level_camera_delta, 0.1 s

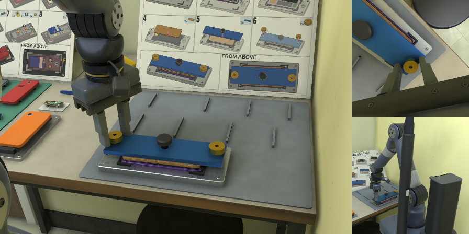R -135 405 604, 0 100 0, -72 0 -69, 36. Base. Camera 458, -3 53 85, 100 6 0

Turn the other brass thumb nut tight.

R500501501500491500500 B500500500
